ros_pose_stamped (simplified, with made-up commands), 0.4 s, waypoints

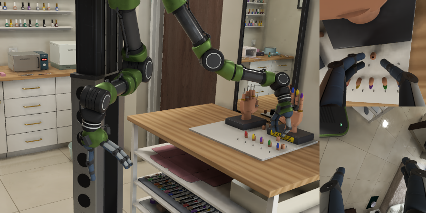R 142 -371 102, 50 0 -87, 87 0 50, 126, tips 0 -75 146, 12 74 147, -12 74 147. L 591 444 59, -9 8 -99, 72 -69 -12, 34, tips 0 26 145, 12 -25 147, -12 -25 147. Base. Camera 708 -1375 637, -36 89 -27, 92 38 4
right_pose: {position: {x: 0.1418, y: -0.3715, z: 0.1023}, orientation: {x: 0.683, y: 0.683, z: 0.183, w: 0.184}}
right_gripper: {position: 0.1261}
right_thumb: {thumb_x: 0.0000, thumb_y: -0.0748, thumb_z: 0.1456}
right_index: {index_x: 0.0115, index_y: 0.0736, index_z: 0.1467}
right_middle: {middle_x: -0.0115, middle_y: 0.0736, middle_z: 0.1467}
left_pose: {position: {x: 0.5907, y: 0.4437, z: 0.0586}, orientation: {x: -0.918, y: -0.392, z: 0.025, w: 0.054}}
left_gripper: {position: 0.0342}
left_thumb: {thumb_x: 0.0000, thumb_y: 0.0261, thumb_z: 0.1454}
left_index: {index_x: 0.0115, index_y: -0.0254, index_z: 0.1467}
left_middle: {middle_x: -0.0115, middle_y: -0.0250, middle_z: 0.1467}
base: {forward: 0.0000, left: 0.0000, turn_left: 0.000}

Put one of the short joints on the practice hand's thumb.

right_pose: {position: {x: 0.1419, y: -0.3714, z: 0.1023}, orientation: {x: 0.683, y: 0.683, z: 0.183, w: 0.184}}
left_pose: {position: {x: 0.5905, y: 0.4440, z: 0.0324}, orientation: {x: -0.918, y: -0.392, z: 0.025, w: 0.050}}
left_gripper: {position: 0.0200}
left_thumb: {thumb_x: 0.0000, thumb_y: 0.0185, thumb_z: 0.1454}
left_index: {index_x: 0.0115, index_y: -0.0179, index_z: 0.1467}
left_middle: {middle_x: -0.0115, middle_y: -0.0175, middle_z: 0.1467}
